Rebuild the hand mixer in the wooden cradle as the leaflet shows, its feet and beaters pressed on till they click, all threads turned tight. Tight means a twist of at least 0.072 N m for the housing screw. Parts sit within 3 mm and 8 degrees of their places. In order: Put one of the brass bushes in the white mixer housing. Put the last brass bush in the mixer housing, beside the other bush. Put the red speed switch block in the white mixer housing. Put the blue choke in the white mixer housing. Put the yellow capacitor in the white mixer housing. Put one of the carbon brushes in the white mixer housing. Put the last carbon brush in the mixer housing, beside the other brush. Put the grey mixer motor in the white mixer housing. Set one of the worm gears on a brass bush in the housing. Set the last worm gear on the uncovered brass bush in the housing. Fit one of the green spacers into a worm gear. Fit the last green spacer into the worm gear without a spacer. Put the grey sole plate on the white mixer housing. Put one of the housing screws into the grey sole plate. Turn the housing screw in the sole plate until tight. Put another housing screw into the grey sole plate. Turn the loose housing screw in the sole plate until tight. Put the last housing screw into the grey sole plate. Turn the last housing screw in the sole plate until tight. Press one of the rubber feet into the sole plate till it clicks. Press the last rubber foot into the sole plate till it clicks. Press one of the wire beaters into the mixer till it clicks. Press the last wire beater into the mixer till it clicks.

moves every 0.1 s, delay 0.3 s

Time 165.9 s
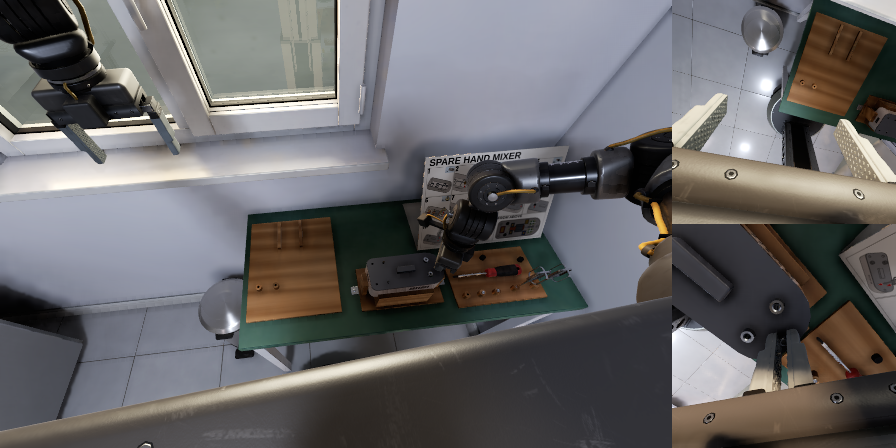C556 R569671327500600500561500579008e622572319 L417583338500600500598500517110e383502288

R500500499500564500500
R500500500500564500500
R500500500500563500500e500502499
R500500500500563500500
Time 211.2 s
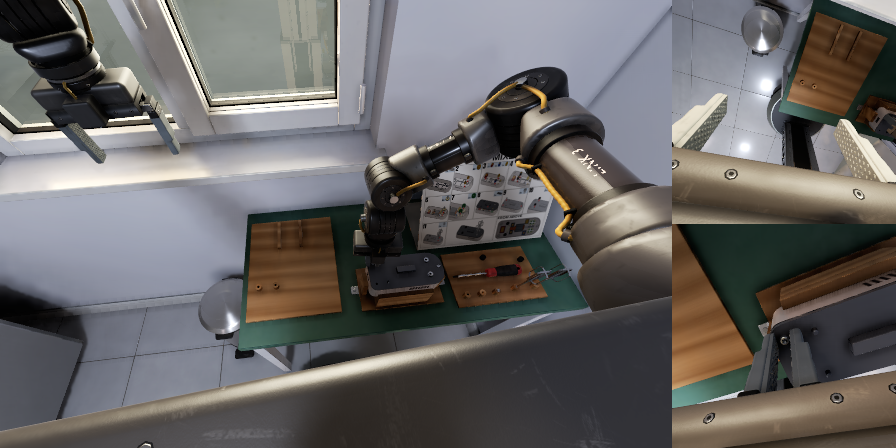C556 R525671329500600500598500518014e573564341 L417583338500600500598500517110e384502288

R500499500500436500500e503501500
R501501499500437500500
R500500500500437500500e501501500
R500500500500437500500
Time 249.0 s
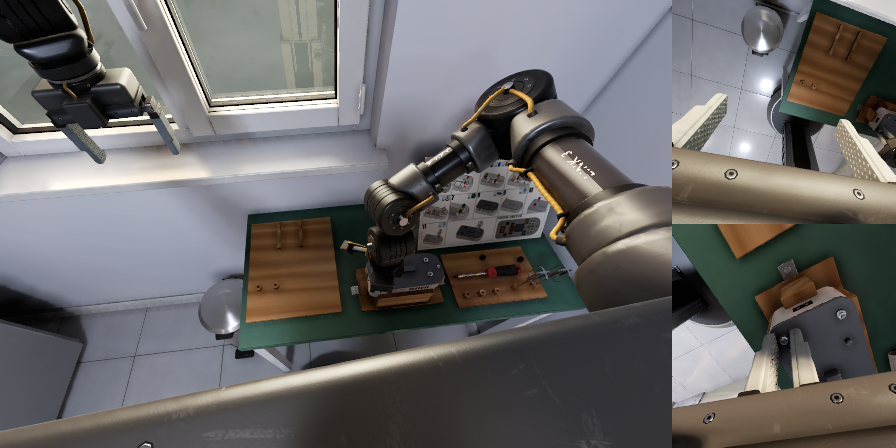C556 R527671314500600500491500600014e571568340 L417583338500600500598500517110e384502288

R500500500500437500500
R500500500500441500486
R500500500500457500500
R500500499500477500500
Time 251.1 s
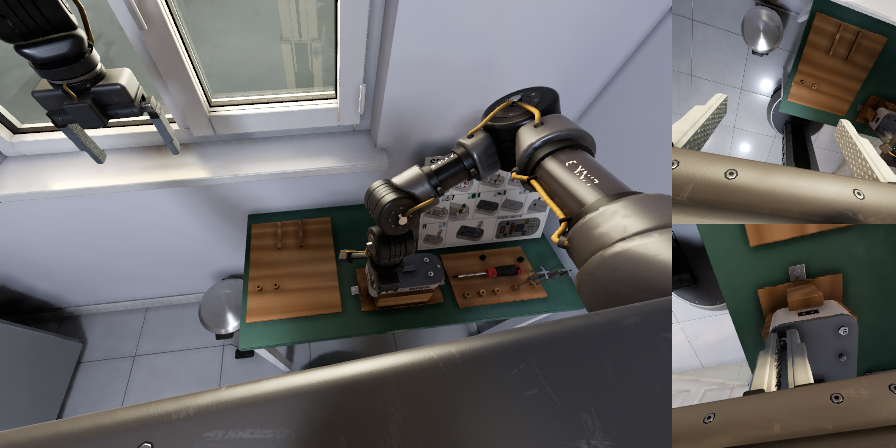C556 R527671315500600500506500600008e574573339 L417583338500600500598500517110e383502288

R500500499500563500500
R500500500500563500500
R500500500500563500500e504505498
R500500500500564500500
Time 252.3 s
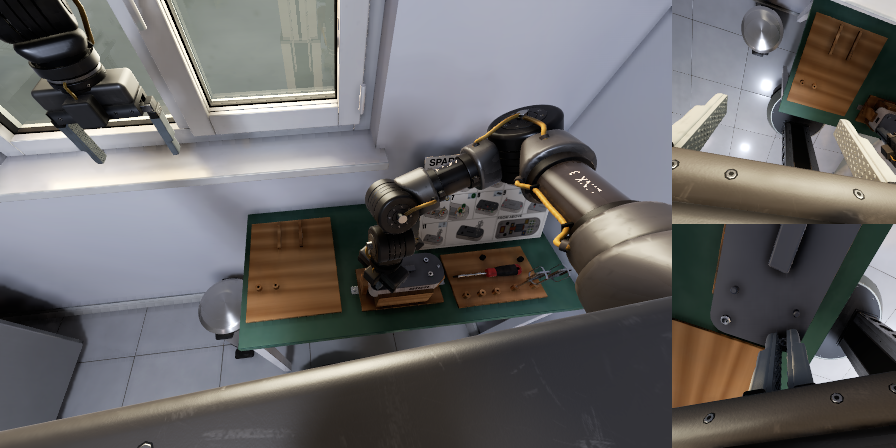C556 R527671315500600500549500413008e578578337 L417583338500600500598500517110e384502288

R500500500500563500500
R500500500500564500500e500501500
R500500500500561500510
R500500500500543500506
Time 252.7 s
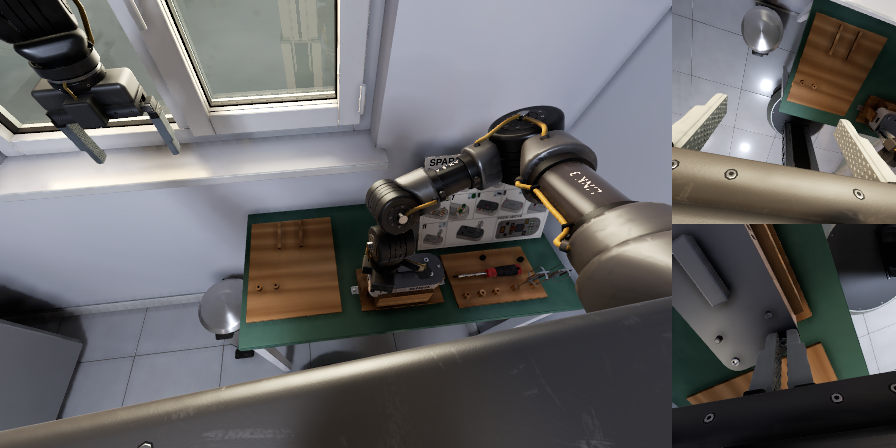C556 R527671315500600500466500406008e578577337 L417583338500600500598500517110e384502288

R500500499500524500500
hold
hold
R500499500
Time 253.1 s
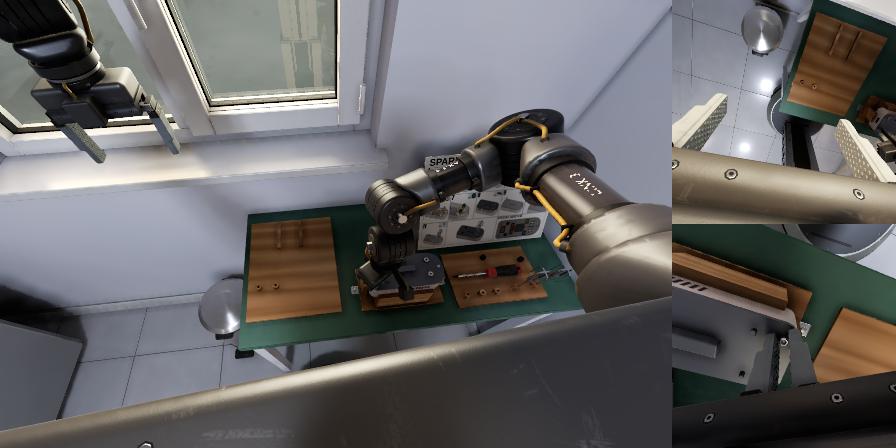C556 R527671315500600500418500443014e578579336 L417583338500600500598500517110e383502288

hold
hold
R500500500
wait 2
R500500500500479500500
R500500500500457500500
R500500500500442500500e497492503
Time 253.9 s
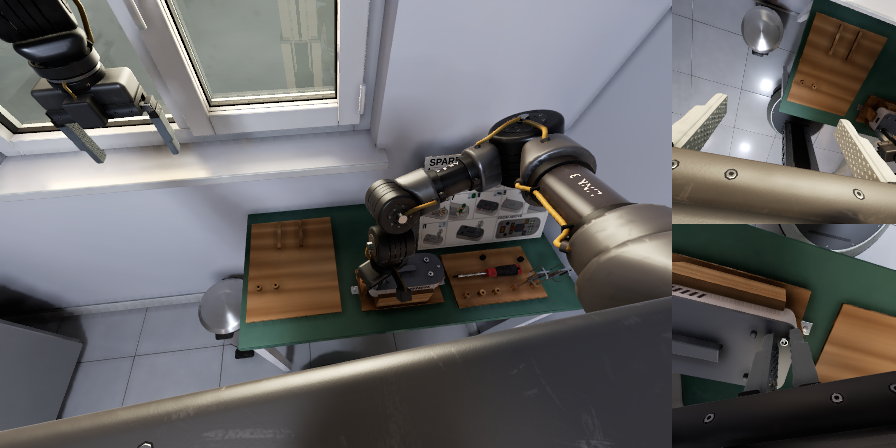C556 R527671314500600500417500444014e578579336 L417583338500600500598500517110e383502288

R500500500500438500500
R500500500500437500500
R500500500500437500500
R500499500500437500500e495491503
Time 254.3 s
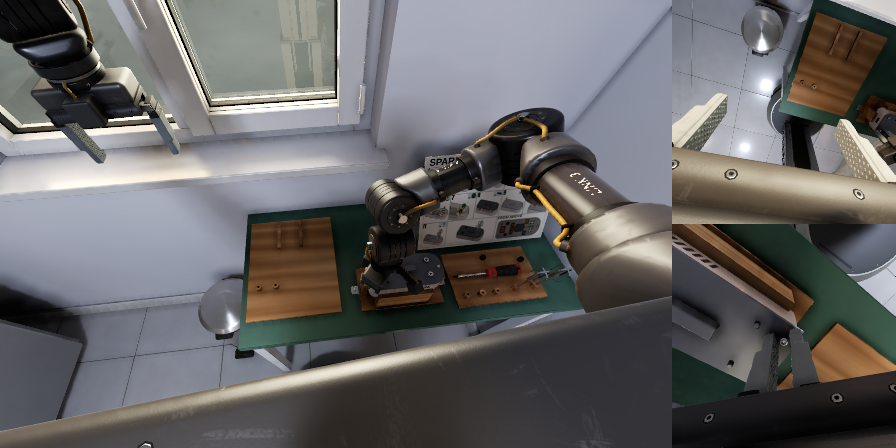C556 R527671315500600500460500408014e577577337 L417583338500600500598500517110e383502288

R500499499500437500500
R500500499500437500500
R500500500500438500500e495492503
R500500500500438500500
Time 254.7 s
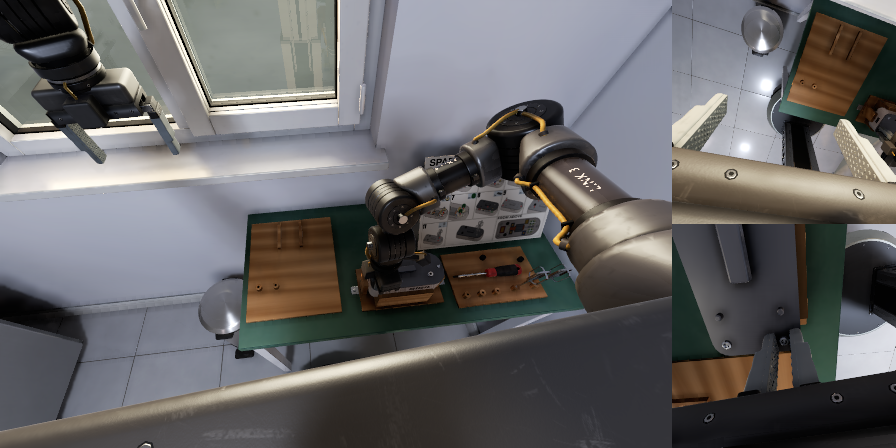C556 R527671315500600500544500410014e576574338 L417583338500600500598500517110e383502288

R500500500500436500500
R500499500500436500500
R500499500500437500500e494492502
R500500500500437500500
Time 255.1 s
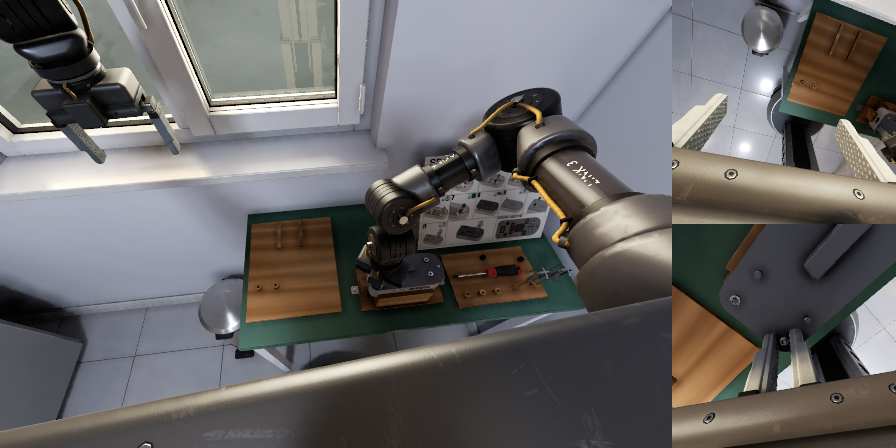C556 R527671314500600500597500474014e574571339 L417583338500600500598500517110e384502288

R500500500500437500500e494490503
R500500500500437501500
R500500500500438501500
R500500500500436500500e502502500
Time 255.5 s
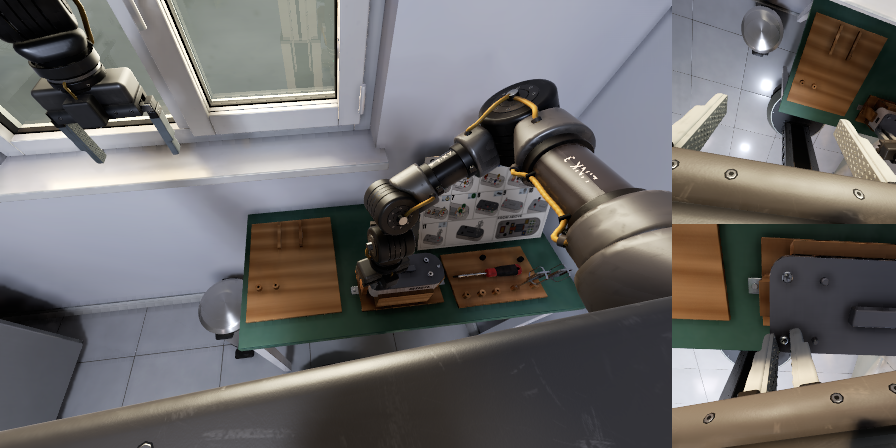C556 R527671315500600500583500556014e571568340 L417583338500600500598500517110e383502288

R500500500500436500500
R501500499500437500500
R500499500500437500500e500499500
R500499500500437500500
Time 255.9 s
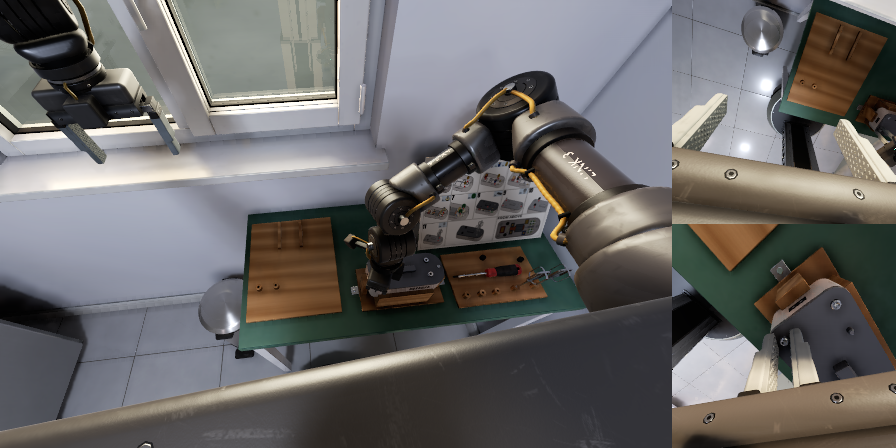C556 R527671315500600500511500599014e571568340 L417583338500600500598500517110e384502288

R500500500500438500500
R500500500500438500500
R500500500500440500486
R500500500500456500500
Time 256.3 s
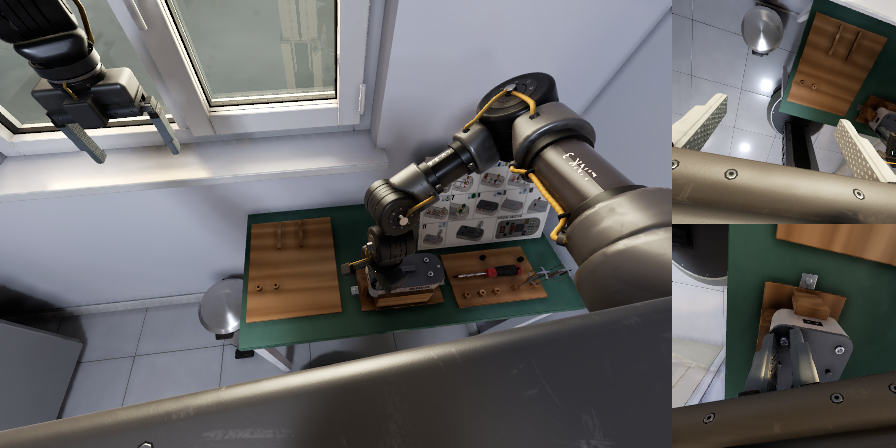C556 R527671315500600500432500574014e571567340 L417584338500600500598500517110e383502288

R500500499500476500500
hold
hold
hold
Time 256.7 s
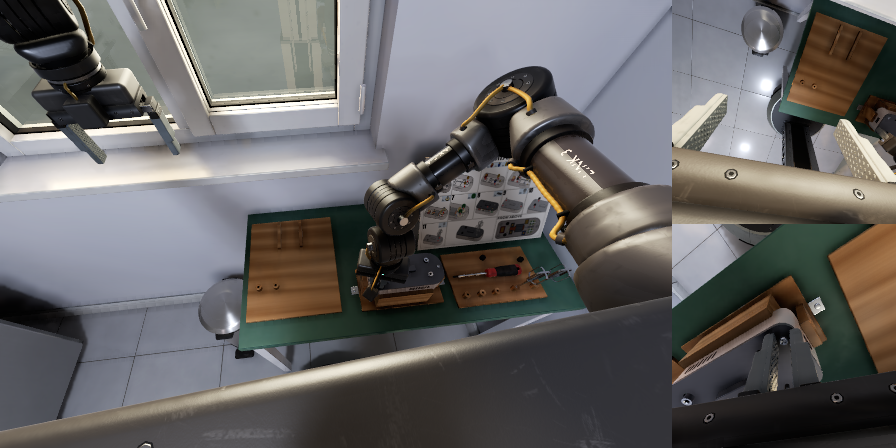C556 R527671315500600500401500513009e569565341 L417584338500600500598500517110e383502288

hold
hold
R500500500500521500500
R500500500500543500500
R500500500500558500500
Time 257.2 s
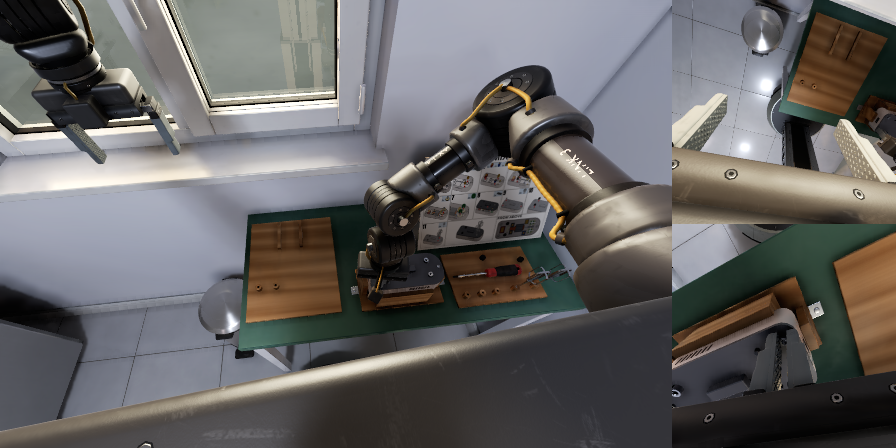C556 R527671314500600500400500510008e569565341 L417584338500600500598500517110e383502288

R500500500500561500500
R500500500500563500500
R500500500500564500500e505507498
R500500500500564500500
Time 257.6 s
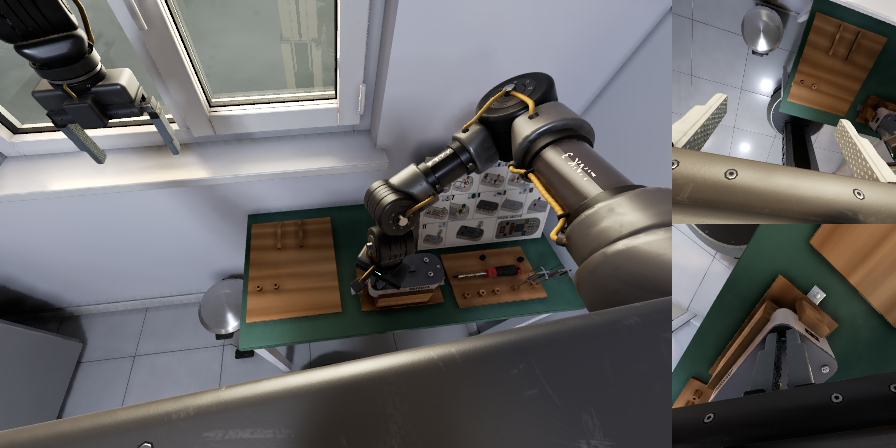C556 R527671315500600500428500569008e571568340 L417584338500600500598500517110e383502288

R500500500500563500500
R500500500500563500500
R500500500500563500500e505506498
R500500500500564500500
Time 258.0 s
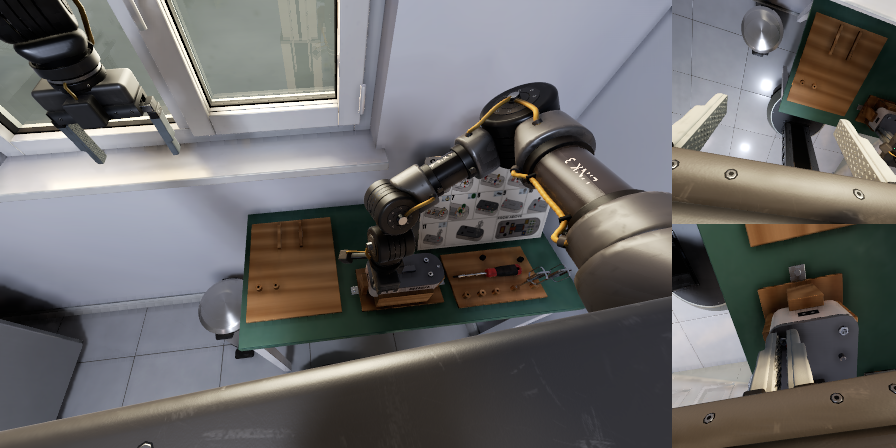C556 R527671315500600500506500600008e574571339 L417584338500600500598500517110e383502288

R500500499500564500500
R500500499500564500500
R500500499500563500500e504506498
R500500500500563500500
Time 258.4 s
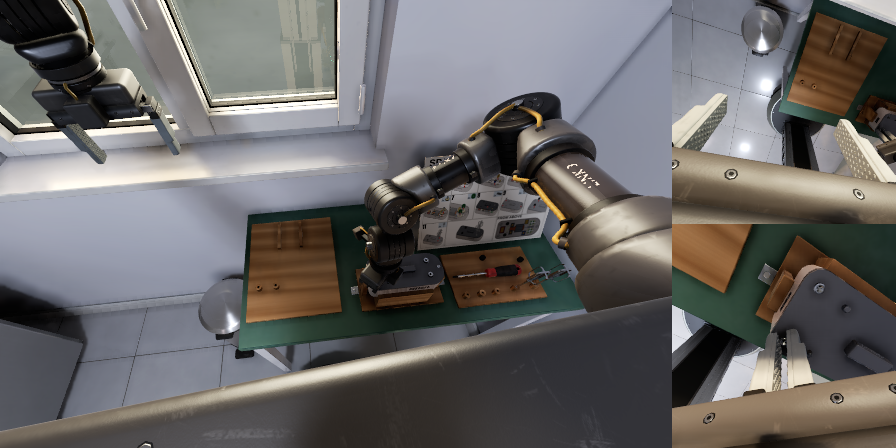C556 R527672315500600500579500561008e576574338 L417584338500600500598500517110e383502288

R500500500500563500500
R500500500500563500500
R500500500500563500500e503505498
R500500499500564500500e500499501
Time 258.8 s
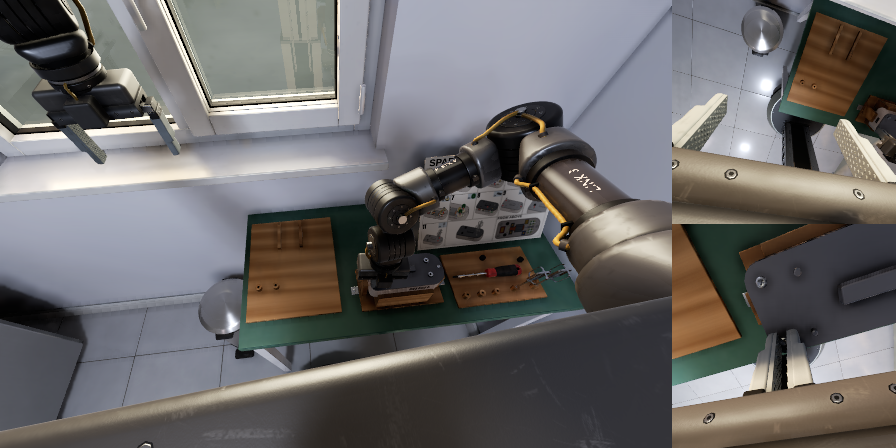C556 R527672315500600500598500480008e577577337 L417584338500600500598500517110e383502288

R500500499500563500500e497494503
R500500500500564500500
R500500500500563500500
R500500500500564500500e503505498
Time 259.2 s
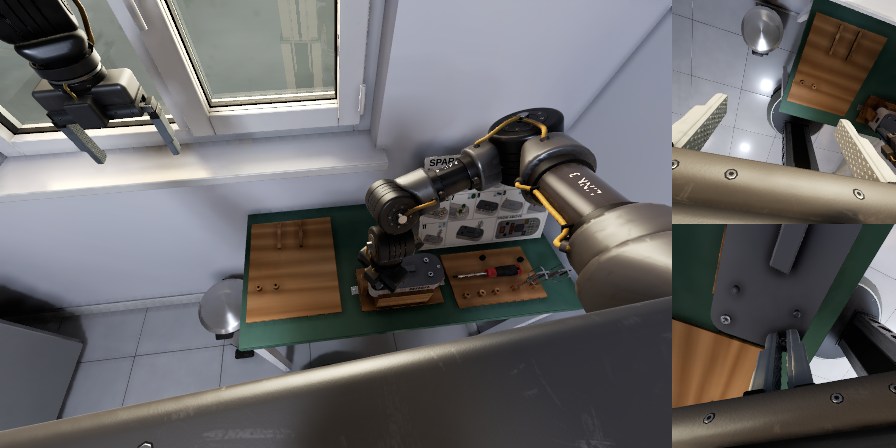C556 R527671315500600500549500413008e578577337 L417583338500600500598500517110e383502288

R500500499500564500500e497497501
R500500500500563500500e498495502
R500500500500559500510
R500500500500543500506
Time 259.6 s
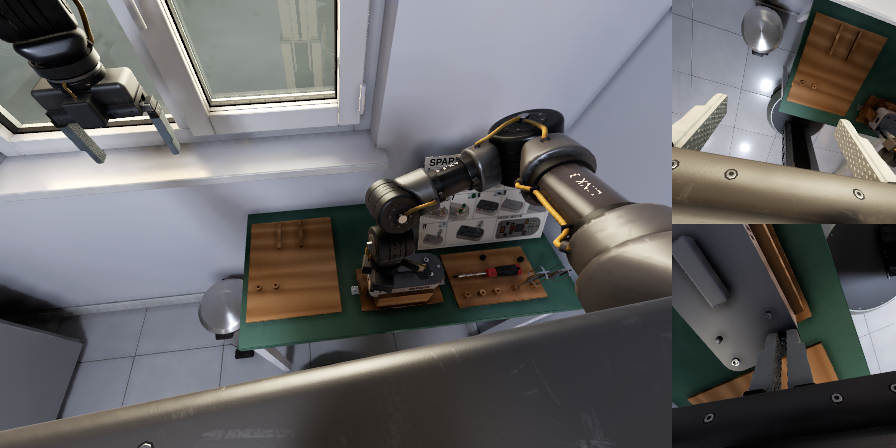C556 R527671315500600500465500406008e578578337 L417583338500600500598500517110e383502288

R500500500500524500500
R500500500500509500500
hold
hold
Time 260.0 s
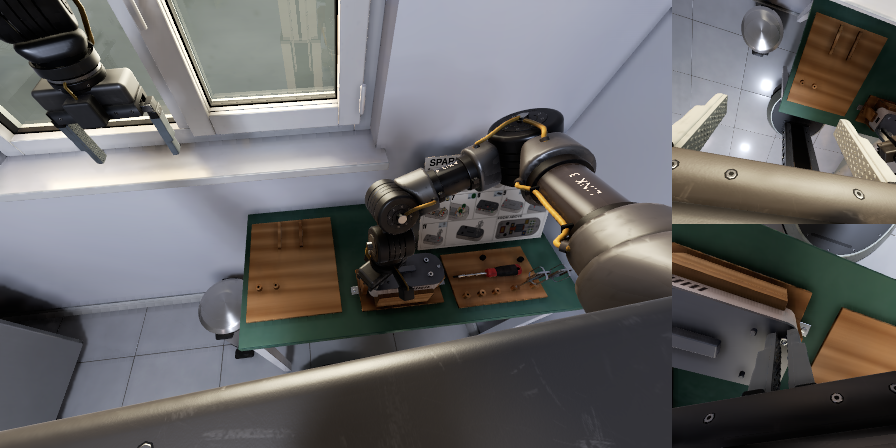C556 R527671315500600500418500442014e578579336 L417583338500600500598500517110e383502288

hold
hold
R501499500500478500500e499495502
R501499500500457500500
R500500499500441500500e497491504
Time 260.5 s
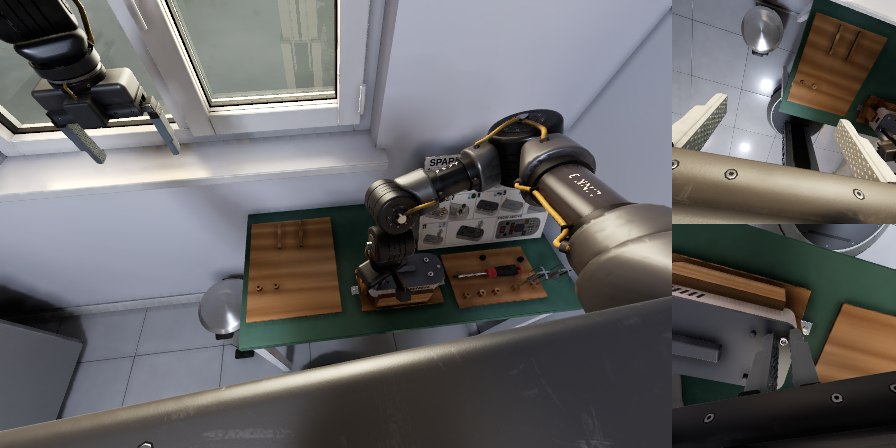C556 R527671315500600500417500444014e578579336 L417583338500600500598500517110e384502288

R499500499500439500500
R500500500500437500500
R500499500500437500500e497492503
R500500499500437500500
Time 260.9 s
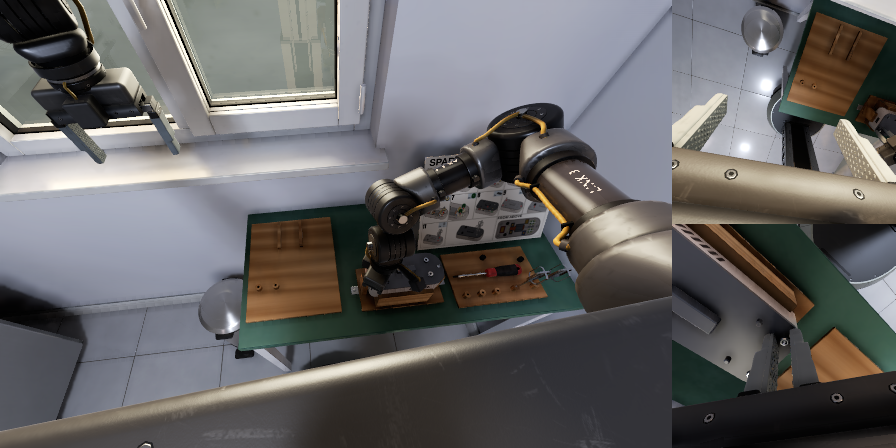C556 R527671314500600500470500404014e577576338 L417583338500600500598500517110e383502288

R499500499500437500500
R500500500500436500500e495493502
R500499500500436500500
R500499500500437500500e495490503
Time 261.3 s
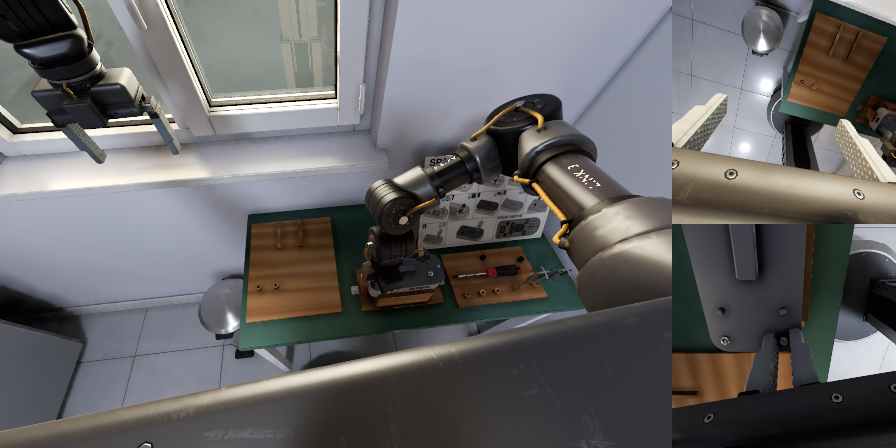C556 R527671314500600500553500415014e575573338 L417583338500600500598500517110e383502288

R500500500500437500500
R500500500500438500500
R500500500500436500500e494493502
R500500500500436500500
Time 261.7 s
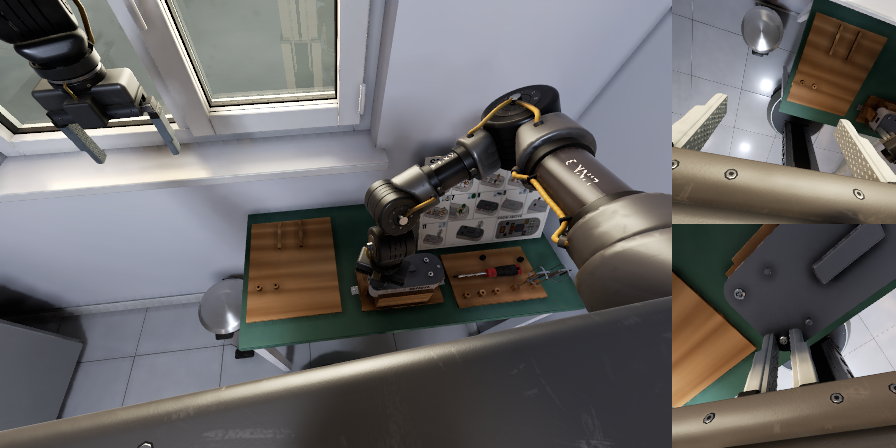C556 R527671315500600500599500484014e573570339 L417584338500600500598500517110e383502288

R500500500500436500500e493490503
R500500499500436500500e500498501
R500499500500437500500
R501500500500437500500
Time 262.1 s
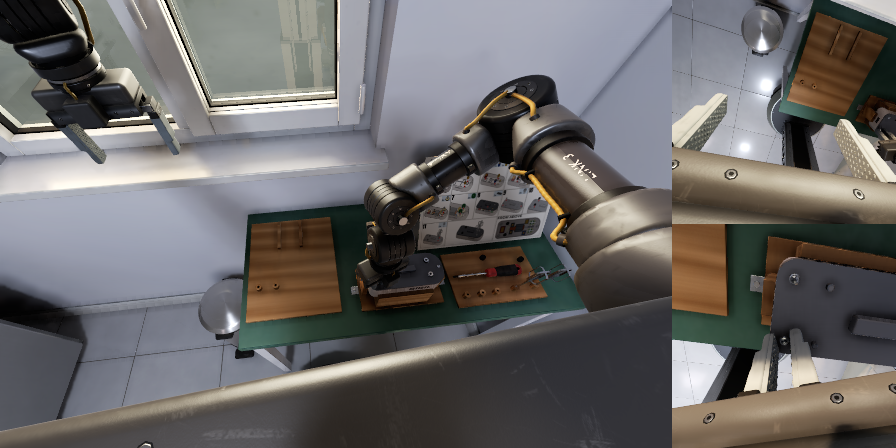C556 R527671314500600500576500565014e571567340 L417583338500600500598500517110e383502288

R501500500500437500500
R500500500500436500500e504504499
R499499500499437500500
R500500500499437500500
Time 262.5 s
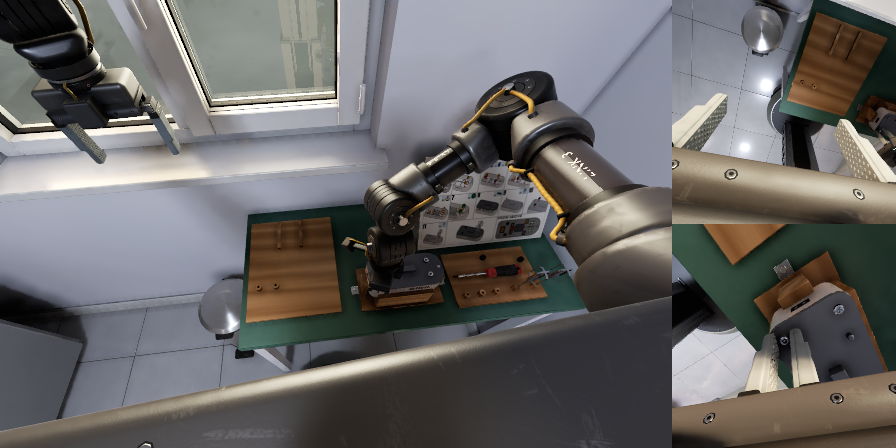C556 R527671314500600500501500600014e570566340 L417583338500600500598500517110e383502288

R500500500500437500500
R500500500500437501500
R500499500500440501486
R501499500500457500500
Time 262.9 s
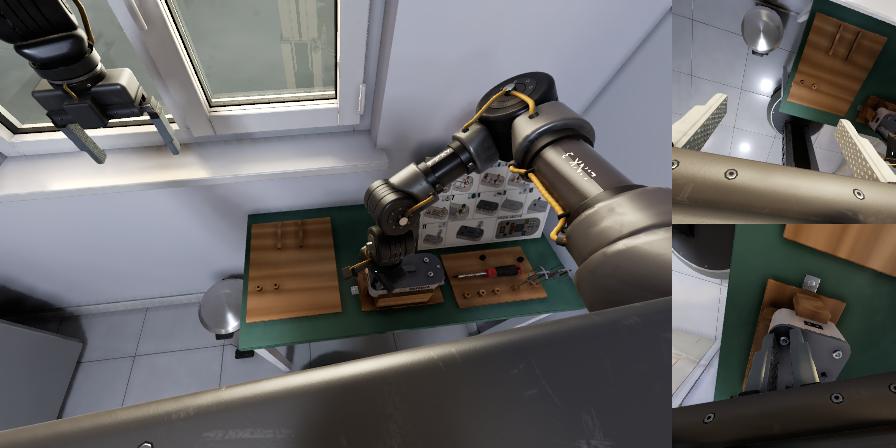C556 R527671315500600500425500566014e570567340 L417583338500600500598500517110e383502288

R500500499500476500500
R500500499500491500500
hold
hold
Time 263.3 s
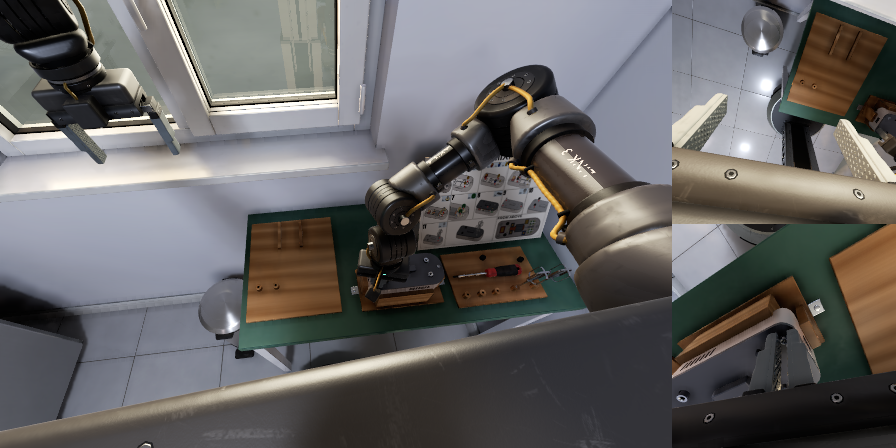C556 R527671315500600500401500512008e569565341 L417584338500600500598500517110e383502288

hold
hold
R500500500500522500500
R500500500500544500500e503504499
R500500500500558500500
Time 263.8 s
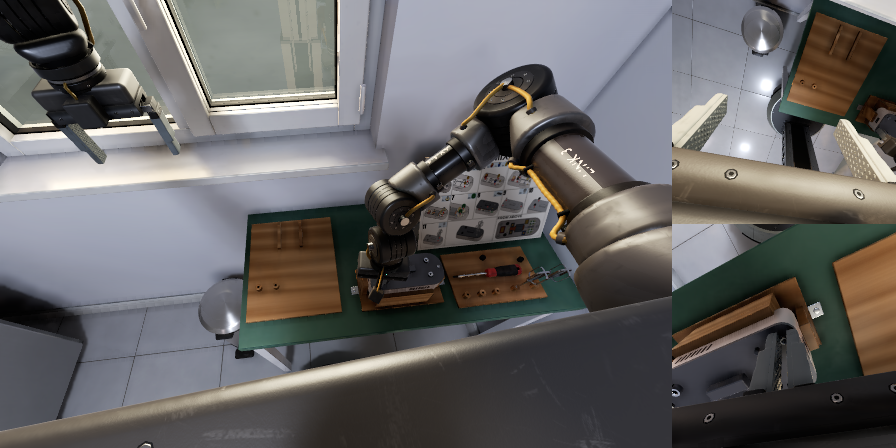C556 R527671314500600500400500509008e569565341 L417584338500600500598500517110e383502288

R500500500500561500500
R500500500500563500500
R500500500500564500500e504507498
R500500500500564500500
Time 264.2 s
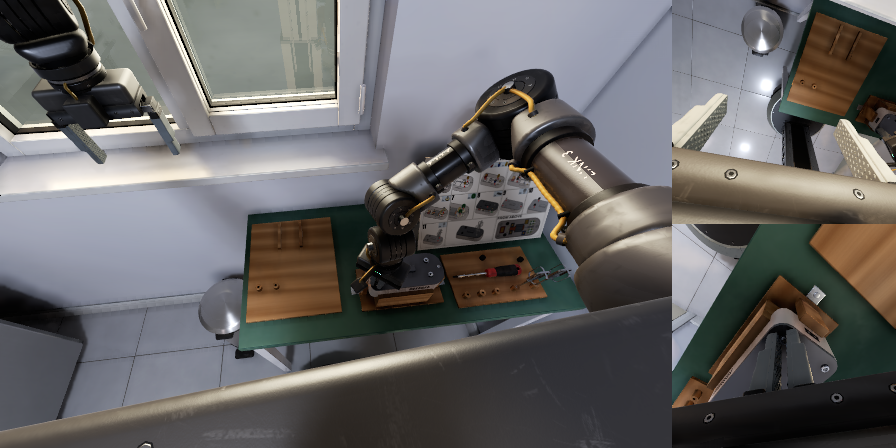C556 R527671315500600500428500569008e571567340 L417584338500600500598500517110e383502288

R500500500500564500500
R500500500500563500500
R500500500500563500500e505507498
R500500500500564500500
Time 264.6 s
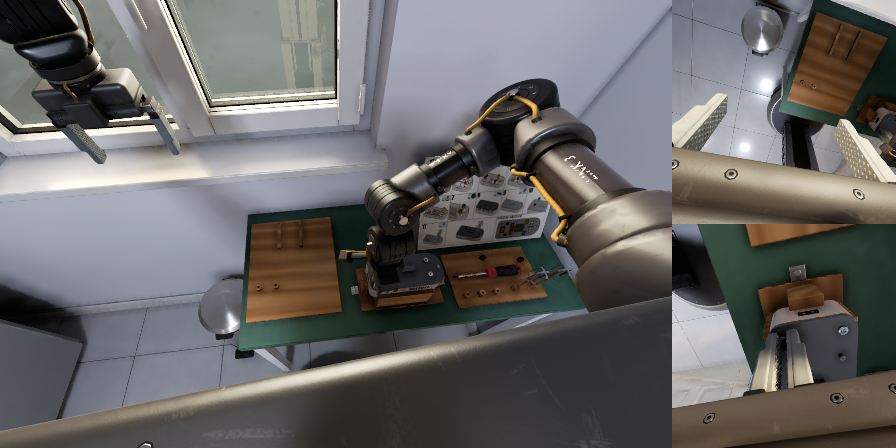C556 R527671315500600500506500600008e573570339 L417584338500600500598500517110e383502288

R500500500500564500500
R500500500500563500500
R500500500500563500500e503505498
R500500500500564500500
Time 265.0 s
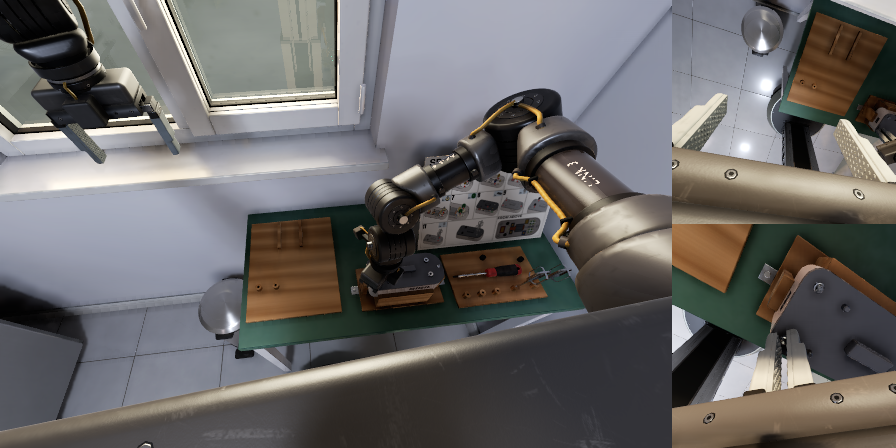C556 R527671315500600500579500561008e575573338 L417583338500600500598500517110e383502288

R500500500500564500500
R500500499500564500500
R501500499500563500500e503506498
R501500499500562500500
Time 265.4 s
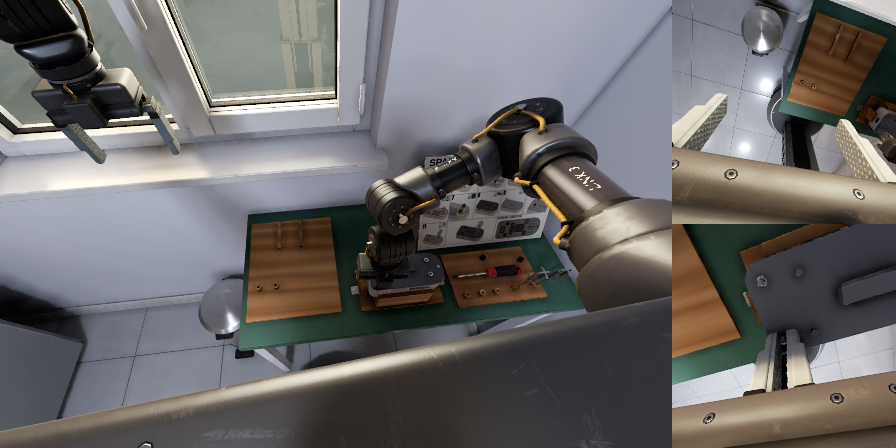C556 R527671315500600500598500479008e577576337 L417584338500600500598500517110e383502288

R500500500499563500500e502502499
R500500500499563500500e498496501
R500500500500563500500
R500500500500563500500e500502499
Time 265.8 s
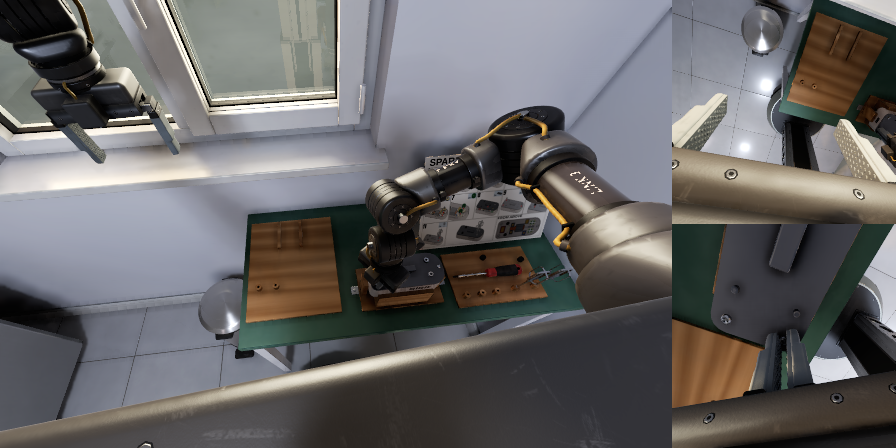C556 R527671314500600500549500413008e578578337 L417583338500600500598500517110e384502288

R500500500500563500500
R500500500500563500500
R500500500500560500510e498497501
R500500500500544500506e496493503
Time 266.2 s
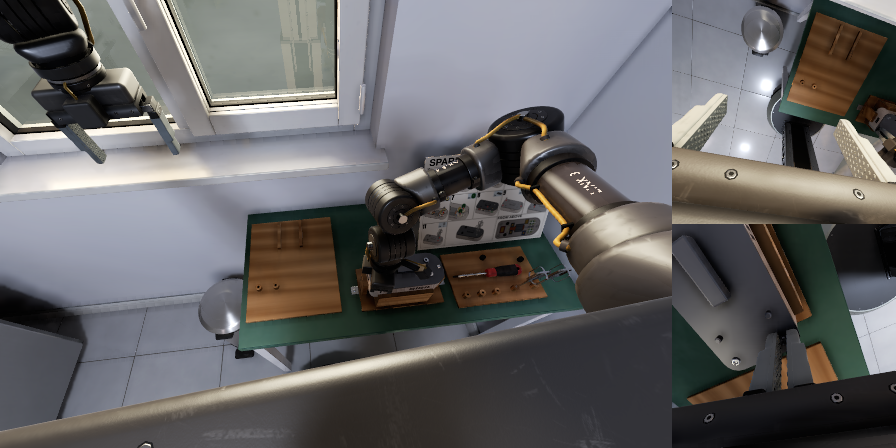C556 R527671314500600500466500406008e578578336 L417584338500600500598500517110e384502288

R500500500500524500500
R500501499500509500500
R500500500
hold
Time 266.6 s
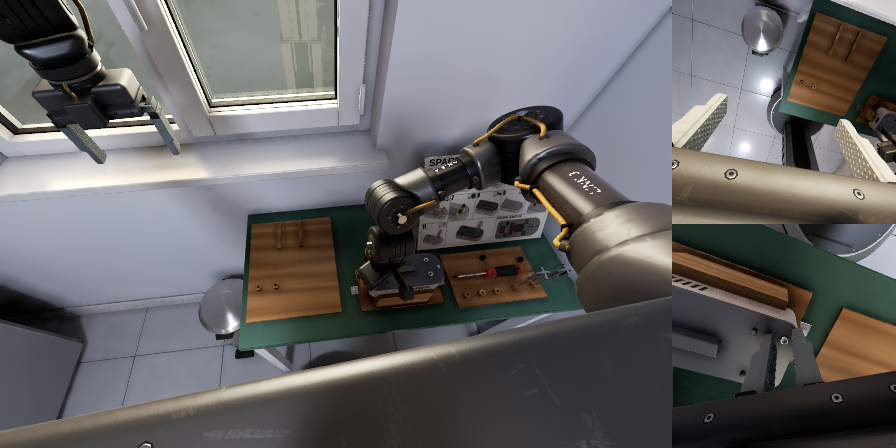C556 R527671315500600500418500443014e577577337 L417583338500600500598500517110e383502288

hold
hold
hold
R500500500500478500500e499495502
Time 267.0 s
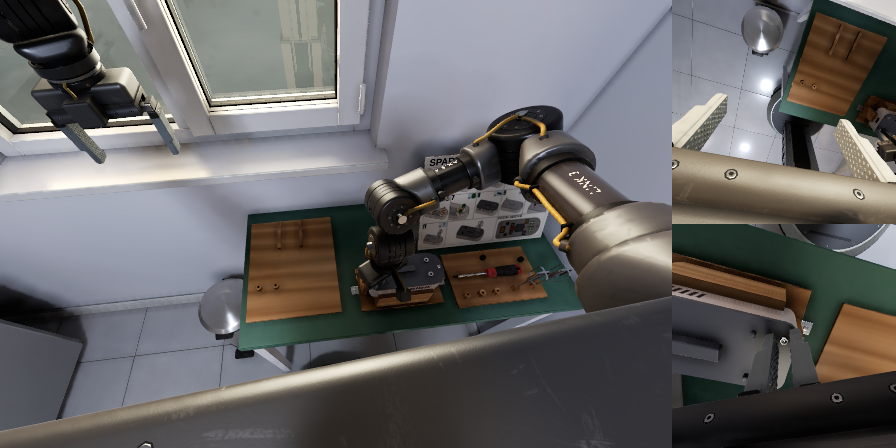C556 R527671315500600500417500444014e577578337 L417583338500600500598500517110e383502288

R500500500500456500500
R500500500500441500500
R500499499500438500500e497492503
R500499499500435500500
R500500500500435500500
